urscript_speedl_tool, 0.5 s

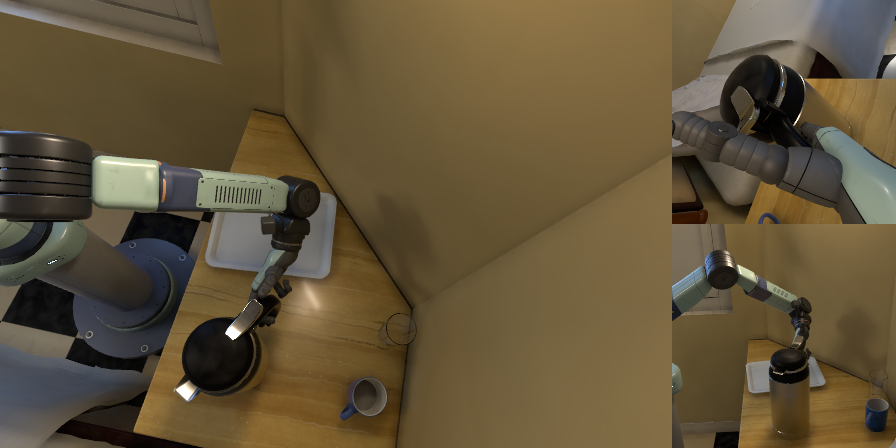R -17 738 110, 45 27 -85, -82 50 -27, 58, tips 121 10 49, 23 81 105, 5 84 111, -14 120 113, -24 37 56. Camera 983, 10 92 39, 99 -11 0

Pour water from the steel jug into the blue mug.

speedl(in_tool([0.000, 0.000, 0.000, 0.00, 0.00, 0.00]), a=5)
rq_move(129)
set_thumb([0.000, 0.000, 0.000])
set_index([0.003, -0.026, -0.002])
set_middle([0.000, -0.025, -0.004])
set_ring([-0.001, 0.010, -0.003])
set_little([0.000, 0.000, -0.002])
